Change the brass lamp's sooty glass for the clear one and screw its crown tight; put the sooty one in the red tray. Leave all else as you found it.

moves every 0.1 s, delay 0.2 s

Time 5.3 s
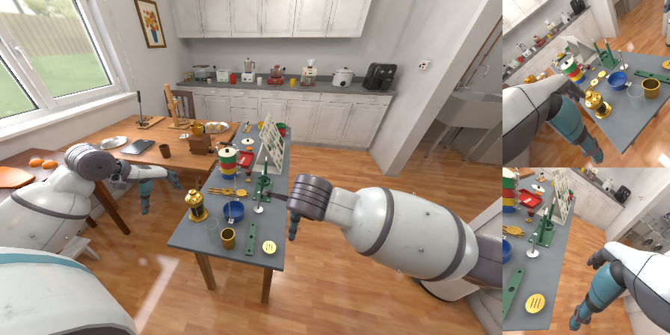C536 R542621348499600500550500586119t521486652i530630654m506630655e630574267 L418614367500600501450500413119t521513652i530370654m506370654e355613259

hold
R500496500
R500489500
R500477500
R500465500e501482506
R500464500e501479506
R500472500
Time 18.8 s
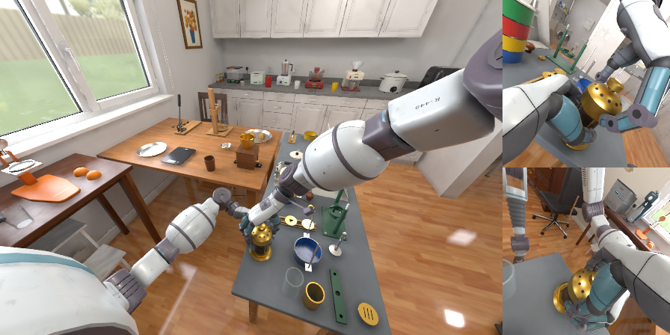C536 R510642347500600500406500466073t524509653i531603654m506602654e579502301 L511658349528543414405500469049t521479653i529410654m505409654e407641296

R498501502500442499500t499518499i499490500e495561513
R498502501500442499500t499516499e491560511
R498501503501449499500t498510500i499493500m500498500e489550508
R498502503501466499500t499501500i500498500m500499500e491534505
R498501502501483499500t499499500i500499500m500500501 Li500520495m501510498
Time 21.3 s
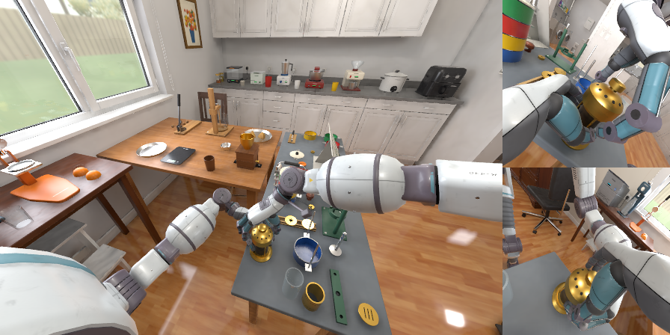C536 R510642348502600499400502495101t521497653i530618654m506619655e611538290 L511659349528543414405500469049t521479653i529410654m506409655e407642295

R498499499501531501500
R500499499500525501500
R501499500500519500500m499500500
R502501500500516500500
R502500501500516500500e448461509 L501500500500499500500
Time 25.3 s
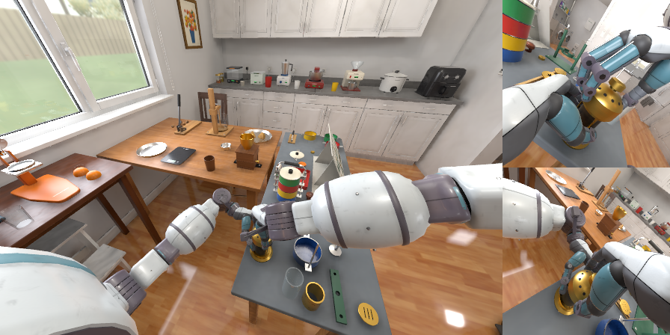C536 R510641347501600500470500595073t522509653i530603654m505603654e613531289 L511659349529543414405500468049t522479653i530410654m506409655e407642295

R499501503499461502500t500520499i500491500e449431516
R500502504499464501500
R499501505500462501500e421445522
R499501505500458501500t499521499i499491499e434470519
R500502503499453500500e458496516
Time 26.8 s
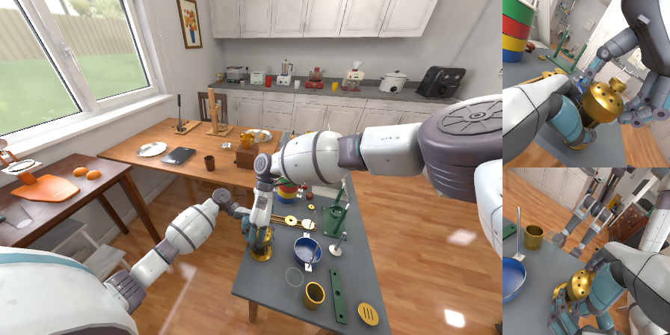C536 R511640347499600500474500403073t526510653i530604654m506603654e581528306 L511658349529543414405500468049t521479653i530411654m506409655e408642295

R498502502501492499500i500498500m500499500e495508502
R499501502t500497500i500498500m500501500
R500501502501500499500t500497500
Rt500496500i500499500m500503500
Rt498494500i499504501m500509500
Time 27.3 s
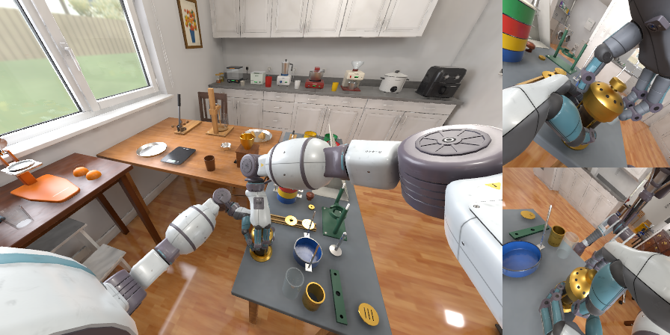C536 R510640347500600500502500400078t526508654i531608654m506604654e578538308 L511659349529543414405500468049t521479653i530411654m506409655e408642295

Rt497492500i499508501m500512500
Rt496491500i499511500m500511500 Lt504467493m500510497
Rt497495500i499506500
R500500500500504500500t498499500i500502500e505505498
R500500500500522500500i500499500e527527490
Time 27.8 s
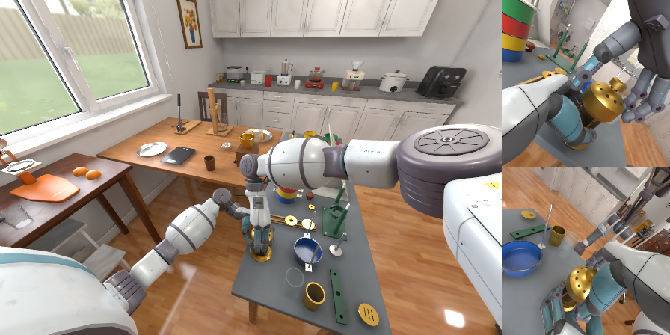C536 R510641348500600500502500400101t523497654i530619655m506617655e578538308 L511659349529543414405500468049t521479653i530411654m506409654e408642295

R501500500500543500500
R503501500500555501500i500499500
R502497501500558501500
R500499499499558502500
R499499499500557502500
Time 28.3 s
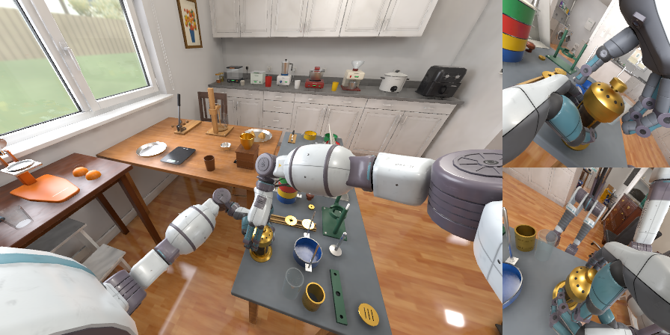C536 R511641348501600501446501416101t522497654i530619655m506618654e591545302 L511659349529543414405500468049t522479653i530411654m506409654e407642295

R500499499500556502500
R501498499500554502500
R500498499500547502500
R499499499501539502500
R498499499501534501500
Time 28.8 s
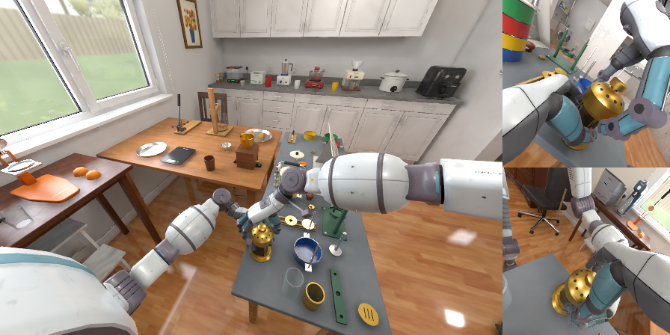C536 R511641348501600499400501498101t522497654i530618655m506618654e612537290 L511659349529543414405500468049t522479653i530411654m506409654e407642295

R498500499500530501500
R499499499500524501500
R500500499500519500500
R502500500500517500500e444451510
R502500500500516500500e448463508
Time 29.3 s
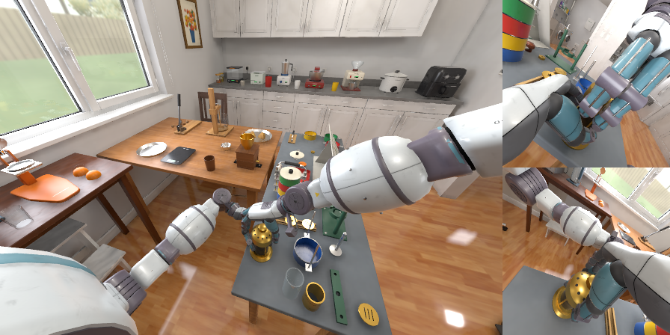C536 R510641348500600499413500549101t522497654i530618655m506619654e600506292 L511659349529543414405500468049t522479653i530411654m506409654e408642295

R501500500501517499500e461475505
R501500500501517499500e473484503
R502500500500520499500e477487502
R502501500500524499500e476490503
R501501500500526499500e474489503
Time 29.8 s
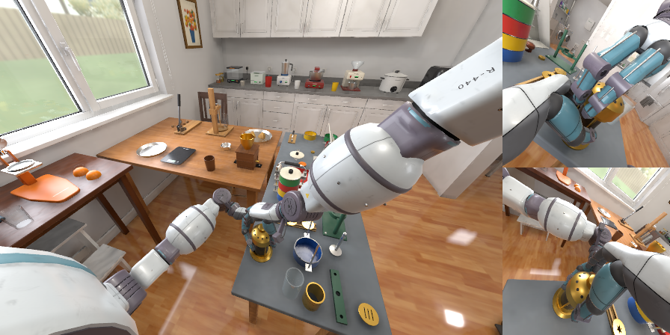C536 R510641348499600500431499572101t522497654i530618655m506619654e579490295 L511659349529543414405500468049t522479653i530411654m506409654e408642295

R500500500500527499500e475490503
R500500500500529499500e477495504
R500500499500535499500e484501505
R500501499500540499500e495510507
R499501499500545500500e510529511
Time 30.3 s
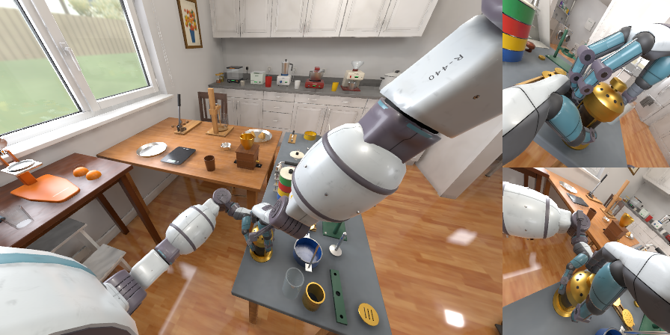C536 R511641348500600500472500596101t522497654i530618655m506619654e568486297 L511659349529543414405500468049t522479653i530411654m506409654e408642295

R499501499500550500500e527549514
R500500499500551499500e535567515
R499502498500550499500e534580515
R499500500500548499500e528585511
R498500501500546500500e520590507
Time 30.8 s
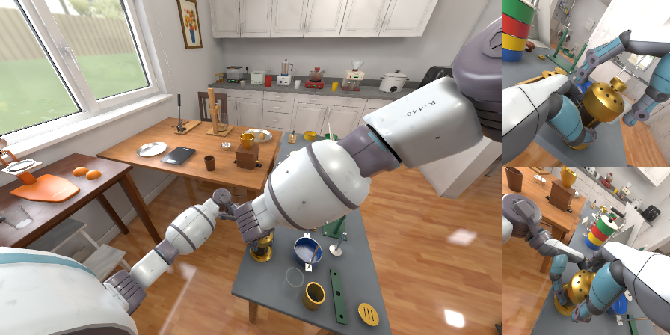C536 R511640348500600500552500586101t522497654i530618655m506619654e576503302 L511659348529543414405500468049t522479653i530411654m506409654e408642295

R499500501501544500500t500499500e513592503
R499501501501536499500t500502500i500497500m500496500e505577500
R500501502500523499500t500506500i500493500m500493500e499550499 Lt502467493
R500500502501512499500t500509500i500491500m500490500
Rt500510500i500490500m500489500
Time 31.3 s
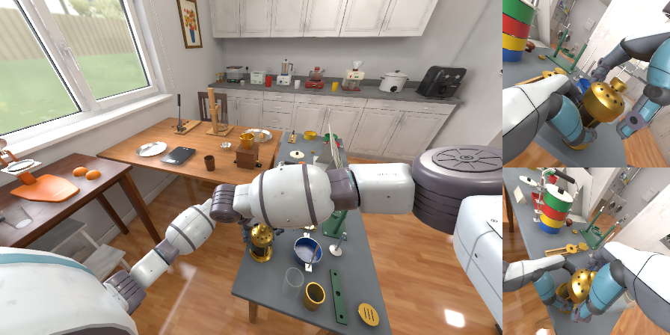C536 R510640347500600500595500530098t522498654i530616655m506616654e585545305 L511659349529543414405500468049t522479653i530411654m506409654e408642295

R500500501501501500500t499510500i500491500m500495500
Rt499508500i500496500m500495500
Rt500502500i500502500m499500500
R499500501500486500500t501504500i500496500m500498500e513513493
R500500501500464500500t501517499i500487499m500494499e528508487
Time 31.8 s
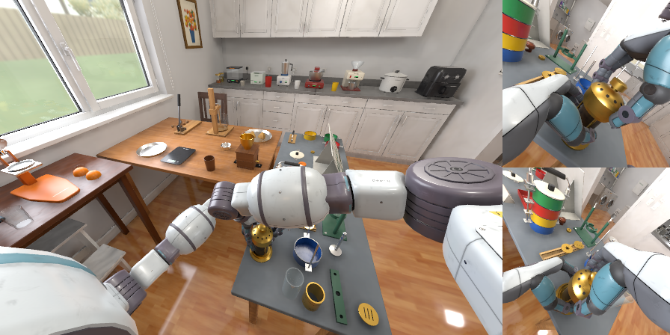C536 R511641348500600500597500524076t521510654i530606655m506606655e585551305 L511659349529543414405500468049t522479653i530411654m506409654e408642295

R501500499500449501500t502529497i500480498m501489498e540496482
R501499499500444501500t502530496i500480498m501488498
R501498500500443501500t502533495i499479498m501487498
R501498501500442501500e544467474
R501498501500442501500t501532495e542467472
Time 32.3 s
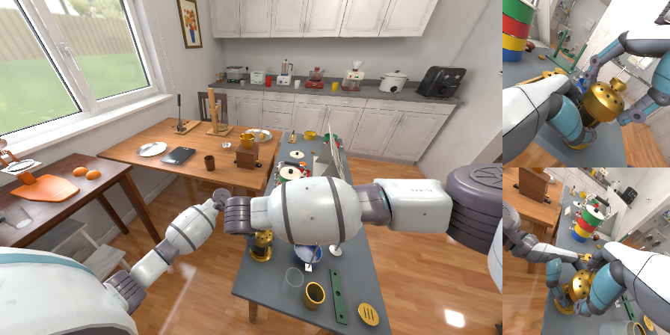C536 R510640348501600499559500581072t522511654i530604654m506604654e597550299 L511659349529543414405500468049t521479653i530411654m506409654e408642295

R501498500500443502500t501531495i499481498e536466473
R501499500499446502500t501530496i499483498m501489498
R500499501499450502500t500527497i499485499m501491499e512460487
R500499501499454502500t500524498i499487499m501492499
R500499502499461502500t500522498i499489499m501493499e475439507
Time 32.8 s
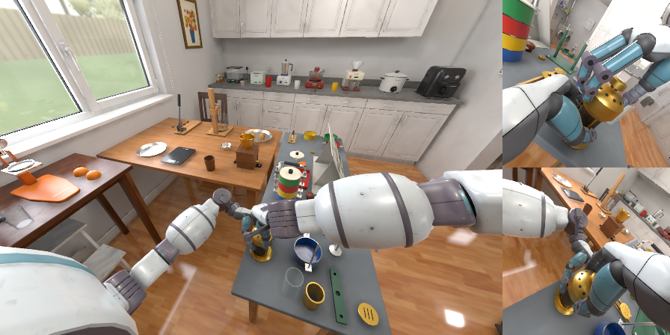C536 R510640347502600500465501594072t522510653i530602654m506603654e615534288 L511659349529543414405500468049t522479653i530411654m506409654e408642295

R499500503499467501500t499520499e451430517
R499500503499470501500t499519499i500490500m500494500
R499500504499471501500t499520499e416431522
R500498505500472500500t500526498i499490500m500494500e428454517
R501500503499472500500t499528497i499488499m501493499e454480512
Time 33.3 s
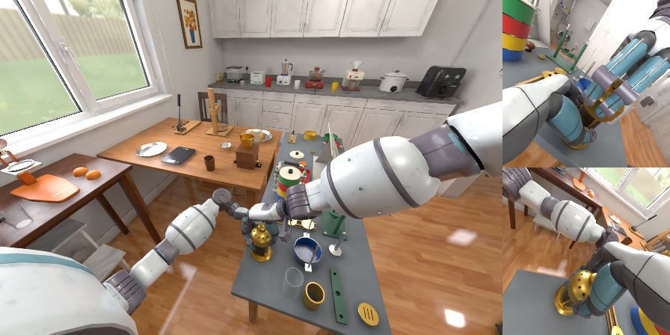C536 R510640347500600501416499554073t522508653i530602655m506602654e600504292 L511658349529543414405500468049t521479653i530411654m506409654e408642295

R501500502499472500500e477499509
R502500503500469500500t498526498e486506508
R500500503500461500500t498524498i499488499e490517511
R498500503499452500500e499531513
R497500504499446500500e504543514 Le499500499
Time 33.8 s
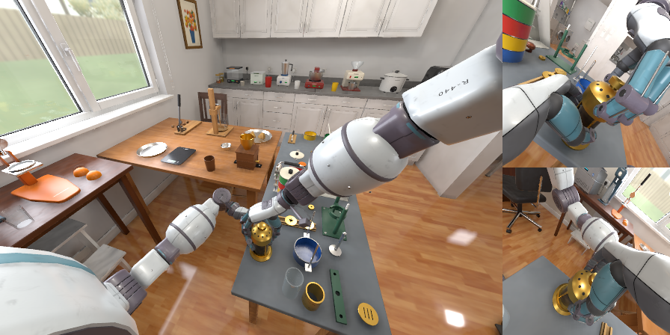C536 R510640347499600501400499505072t523509653i531602655m506602655e579494298 L511659349529543414405500468049t522479653i530411654m506409654e408642296

R498500503500444500500e506550514
R499501502500443499500t497523498i499489499m500494499e503556514
R498501503500443499500e498561514
R498501504500443499500t498523499i499487499m500493499e493560512
R497501503500446499500e489555510
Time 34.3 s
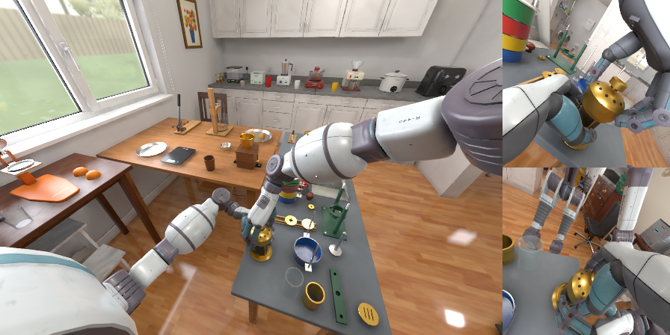C536 R511639347499600500439500421072t524509653i531602655m506602655e581515304 L511658349529543414405500468049t521480653i530411654m506409654e407642295

R497500503501461499500e490537506
R497499502501479499500t497524497i499485498m500491498e492519504
R497499502501492499500t497526497i499482498m500490498
R497500501t497527497i499481498m500489498
Rt497525497
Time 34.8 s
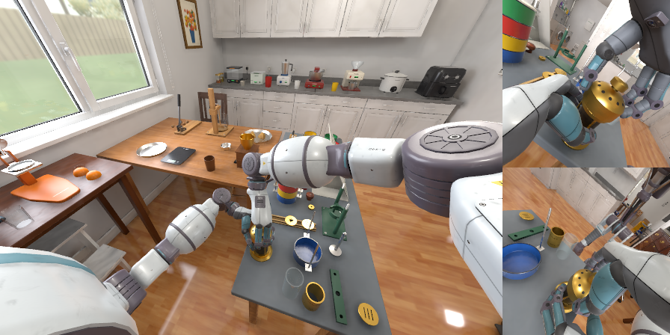C536 R511639348499600499501499400072t526511654i531604655m506604655e579537307 L511659349529543414405500468049t521480653i530411654m506409654e408642295

Rt497524497i499482498m501490498
Rt496523497i499483498
Rt496521498i498484499
R498498501m500491498e502504500
R499496501t496521498i498485499e505506499
R499494501t496520498e506507498
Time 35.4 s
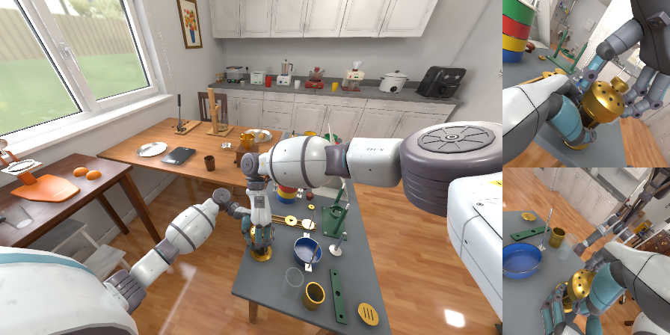C536 R511639348500600500502500400072t525511654i531604654m506604655e578537308 L511658349529543414405500468049t521480653i530411654m506409654e408642295

R498493501e504505498
R498495501t498521498i499484499e502504499
hold
Rt501522498i499486499
R500499500
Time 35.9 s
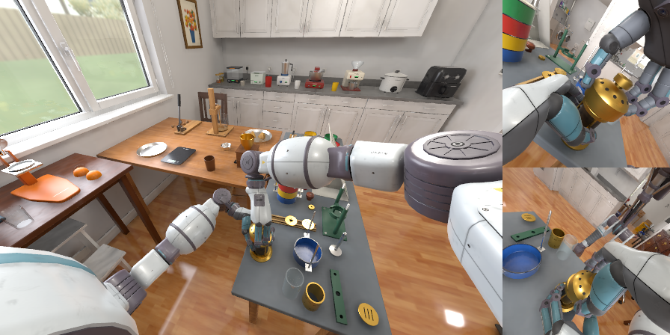C536 R511637348500600500502500400072t522511653i530603655m505604654e581540307 L511659349529543414405500468049t521480653i530411654m506409654e408642295

R500498500t502521498i499488499
R499491500t502520499e504503499
R501482500e510507497 Lt502474495i500515496m500507498
R507473499t500519499i500489499e518510493 Lt501491499i500505499m500502499
R517468498e522495491 Lt500501500i500500501m500499500
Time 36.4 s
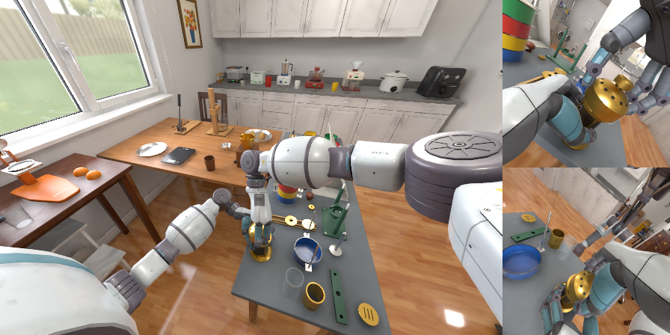C536 R511636348500600500502500400072t523511653i530602655m505604654e582540306 L511659349529543414405500468049t521480653i530411654m506409654e408642295

R531465496t501521498i500488499e527480488 Li500499500
R542465495t501523498i499487499 Lt500501500
R548465494 Lm500499500
R549467494t501522498 Lt500502500i500498500m500497500
R549466494 L500497499503500501500t500505500i500492500m500492500
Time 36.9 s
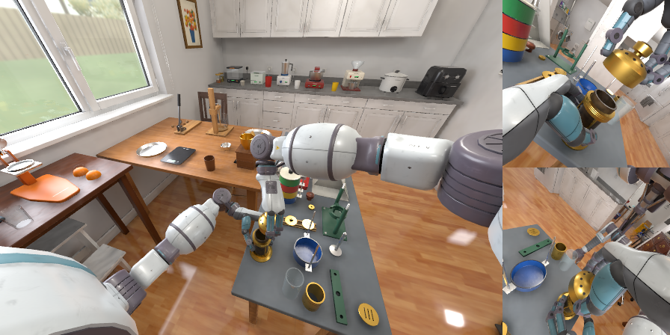C536 R522620346500600500502500400072t523511653i530602655m505604654e594536301 L511659349529543414405500468053t521482654i530409655m506408654e408642295

R549466494t501521498i499488499 L500494499506500502500t500508500i500488500m500490500
R548465494 L500489499510500503500t500508500i500488500m500490500
R548466494e524468476 L500485498513501504500t500508500i500489500m500490500
R549466495500500499500t501520498i500489499m500492499e517454476 L500481498516500505500m500492500
R548465495e512447475 L500481497518500506500i500496500
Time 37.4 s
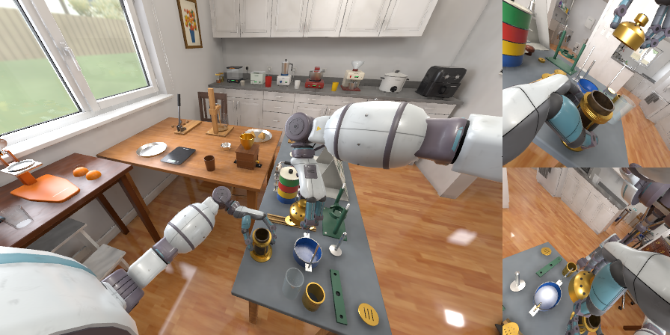C536 R547603343499600500502500400072t523511653i530602654m505604654e612525289 L511657349528550418405500468072t521489654i530397655m505397654e406641295

R547466494t501519498e511455475 L500482497518500506500
R544468494t501519499e512467476 L500482497518500505500
R536476496t501518499i499490499 L501483497517500505500
R524484498 L501484497517500506500
R511493499 L501485497517500506500
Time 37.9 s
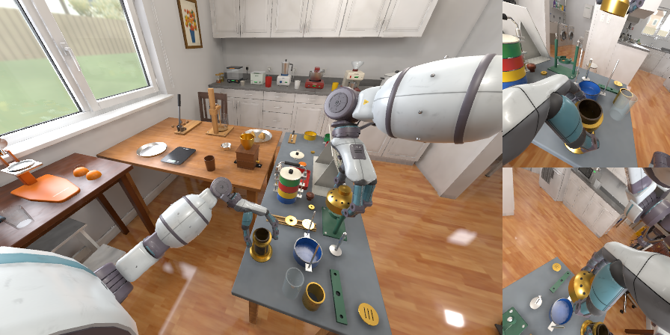C536 R571586341500600500502500400072t524511653i530602654m505604654e620504276 L511649348521575437405500468084t521495654i530390655m505390654e398636298

L500485498518500505500
L500486496518501505500
L500487496518500506500
L501488496518500506500
L501489496517500506500t500499500i500502500m500502500
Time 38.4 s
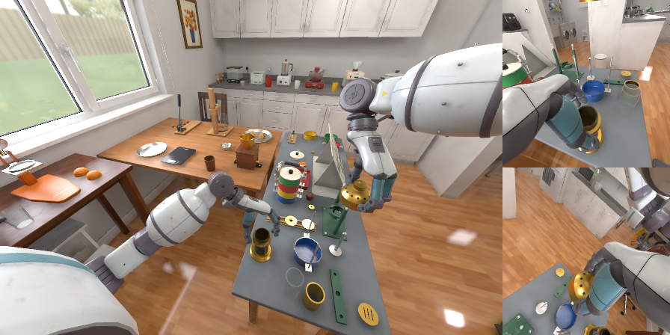C536 R578582340500600500502500400072t524511653i530602654m505603654e623502273 L511643348512592463405500468084t521495654i530390655m505390654e392631301

L502490496517500505500t500496500i500505500m500505500
L501490497516500505500t500492500i500505500
R500499500 L500493497512501504500t500496500i500505500m500505500
L500496498508500503500t500497500i500505500m500505500
L500499499t500497500
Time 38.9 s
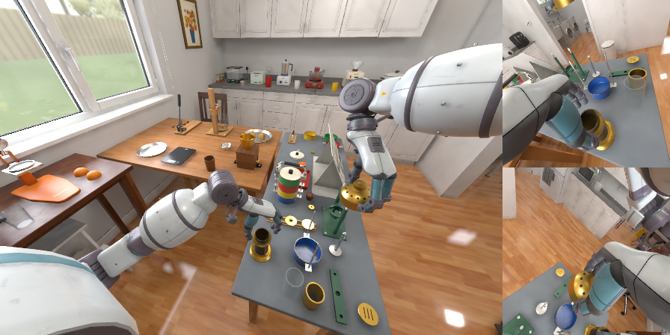C536 R578582340500600500502500400072t524511653i530602654m505603654e622502273 L512637347503600493405500468077t521491654i530394655m506394654e389628304

L500499499501500500500i500502500
Lt500501500
Lt500495500i500504500m500503500
L500501500t500500499i501500500m500501500
Lt500498500i500501500m500501500
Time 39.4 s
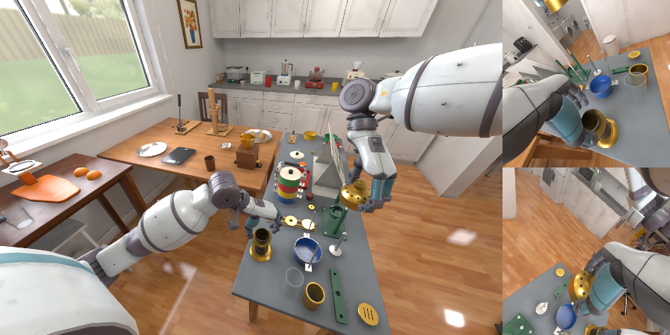C536 R578582340500600500502500400072t524511653i530602654m505603654e622502273 L511636347500600500405500468068t521487654i530399655m506398655e389627304

Rt500517499m501493499 Li500498500m500499500
L500501500
hold
hold
hold
L499505500
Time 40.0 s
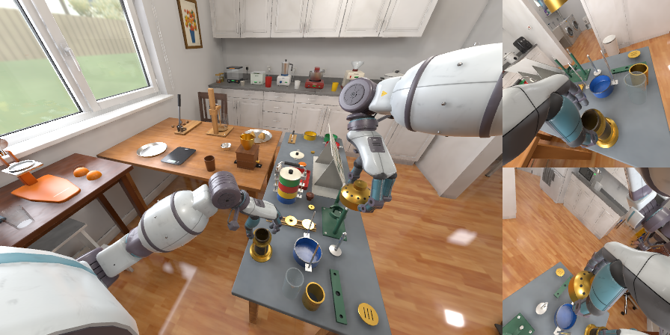C536 R578582340500600500502500400072t524510653i530602654m505603654e622502273 L511636347500600500405500468065t521485654i530399655m506399655e389627304

L499510500t500498500i500502500m500502500e499505495
L499512500t500500499i500501500m500501500
L500510500t500495500i500503500m500502500
Lt500499500i500501500
hold
Lt500495500i500504500m500503500
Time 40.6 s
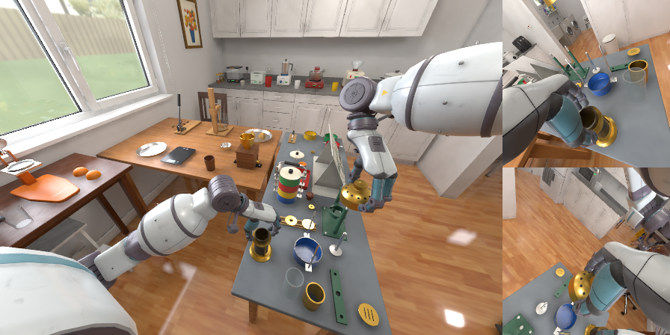C536 R577581340500600500502500400072t524510653i530602654m505603654e622502272 L511640347500600500405500468062t522483653i530401655m506400655e388628302

L500501500t500494500
Lt500494499i500504499
Lt500495499i500504499m500503499
Li500504500
Lt500495500i500504500m500503500
Lt500494500i500505500m500503500
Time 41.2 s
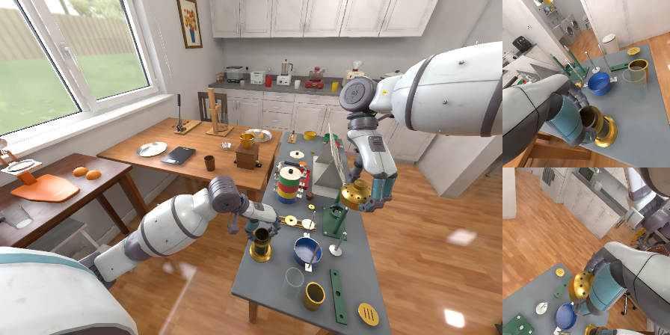C536 R578581340500600500502500400072t524510653i530602654m505603654e622502273 L511640347500600500405500468053t522478653i530405654m506404654e388628302

Lt500492500i500505500m500504500
L499499500t501491499i500507499m500505499
L499495500t501490498i500508499
L499487500t501489498i499509499m501506499
L500478500
L500471500t501487498i499511498m500504499
L500466500
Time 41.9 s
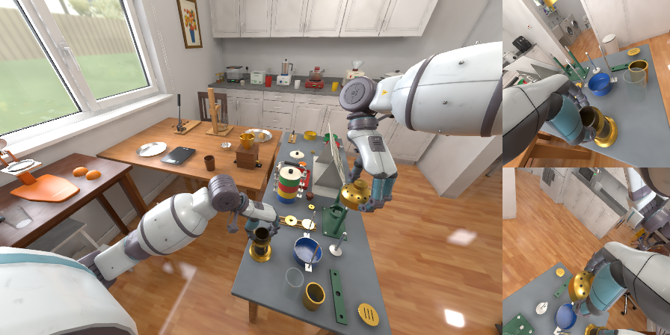C536 R577581340500600500502500400072t524510653i530602654m505603654e622502272 L511638347500600500405500468049t521476653i530406655m506407654e388627302

L500461500t501485498i500512498m500504499e510491521
L500460500e512491522
L500465500t502483497i500512498m500505499
L500473500
L500483500
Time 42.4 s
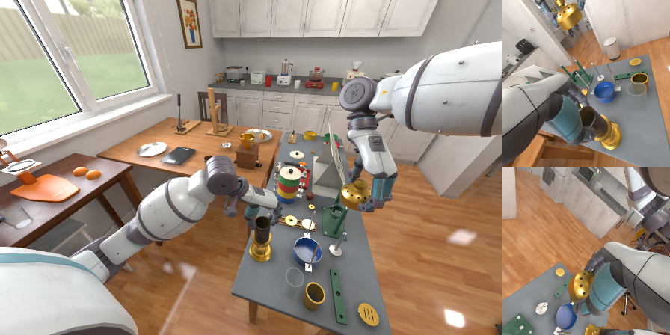C536 R578581340500600500502500400072t524510653i530602654m505603654e622502273 L511621347500600500405500468048t521476653i530407654m505408654e392624312

Rt499518499i500490500 L500492500
hold
hold
hold
hold
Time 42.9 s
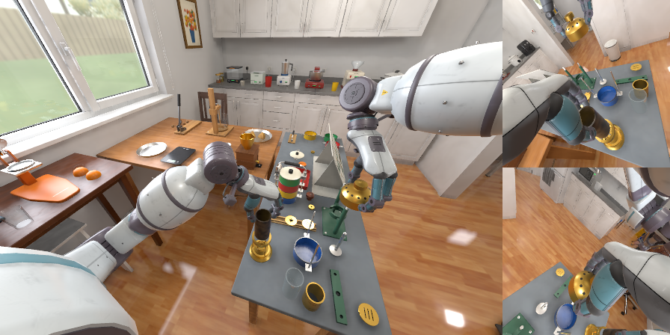C536 R577581340500600500502500400072t523511653i530602655m505604654e622502273 L511613347500600500405500468048t522476653i530407654m505408654e394621317

L500499500
Rt500519499i500489499m500492499
hold
L500499500
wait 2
L504496506
L508491514500499500500
L515484527500497500500
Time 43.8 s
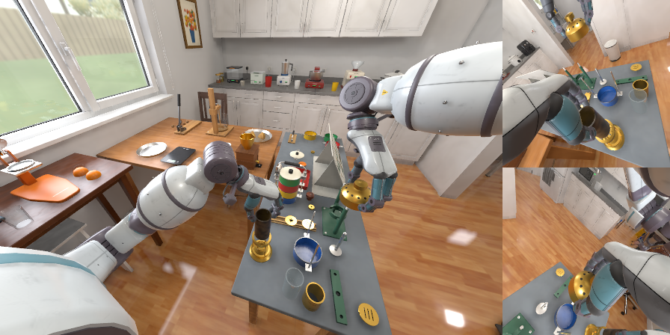C536 R578581340500600500502500400072t523510653i530602655m505604654e622502273 L511612347500600500405500468048t522476653i530407654m505408654e394621317

R500500500t501518499i499490499 L520479537500495500500
L524475543500494500500e540491531
L526474545501494500500
L526473545501494500500
L525473545501494500500
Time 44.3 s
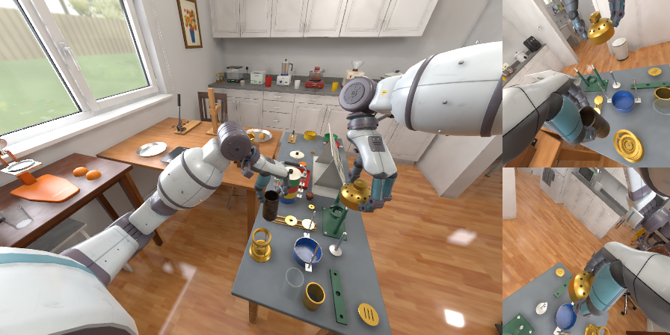C536 R577581340500600500502500400072t523510653i530602655m505603654e622502272 L520603363500600499408500461048t522476653i530407654m505408654e407618328

L525473544501494500500
L525473545501494500500
L525473545501493500500
L525474545501493500500
L525475546501494500500
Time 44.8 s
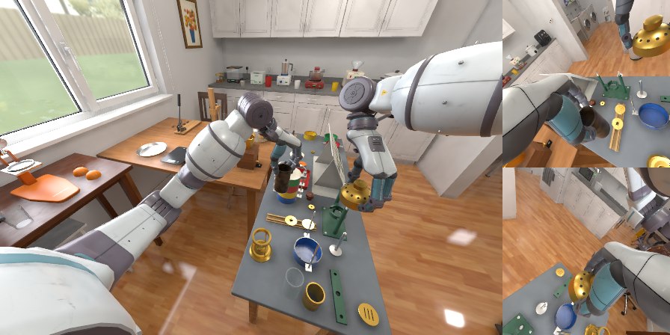C536 R577581340500600500502500400072t524510653i530602655m505603654e622502273 L532589386500600499412499452048t522476653i530407654m505408654e426608343

L526476546501494499500
L527480547502493499500
L528485548502493500500
L528491550502493500500t500483497i499513498m501504500
L528495551502493500500
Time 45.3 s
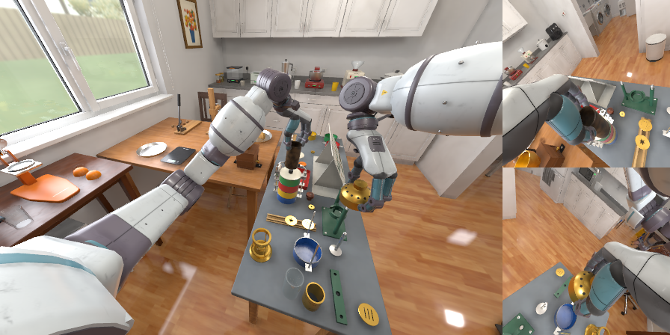C536 R577581340500600500502500400072t524510653i530602655m505603654e622502273 L546578410500600499418499442048t522476653i530407655m505408654e445595353

L528502551502493499500
L528507550502493499500
L526516548501493499500
L524524545502494500500
L521535539502495500500
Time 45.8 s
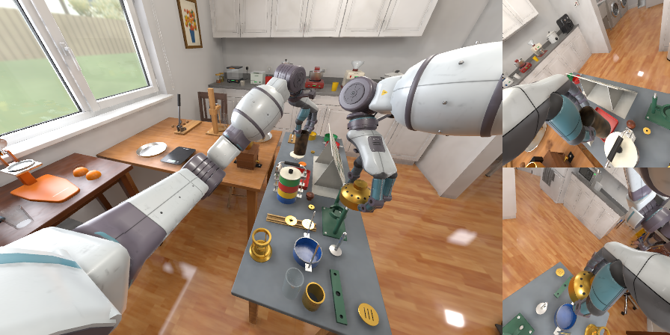C536 R577581340500600500502500400072t524510653i530602655m505603654e622502273 L559578435500600498426499433048t521476653i530407655m506408655e463583358

L519544532502495500500
L514550525502496499500
L510554519502497499500
L507558515
L507558514502498500500
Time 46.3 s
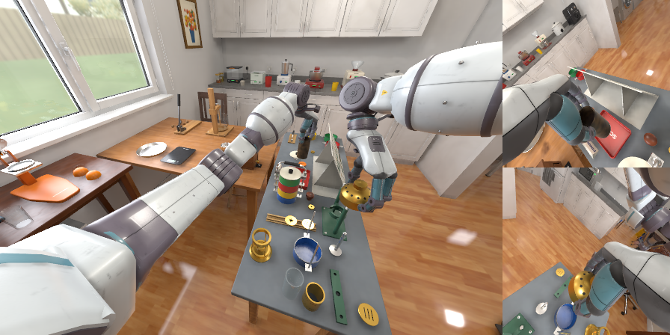C536 R577581340500600500502500400072t524510653i530602655m505603654e622502273 L569597452500600499431499428048t521476653i530407655m506408655e476578357

L507557513501498500500
L507553511501498500500t502483497
L505541509
L503528505
L501514503
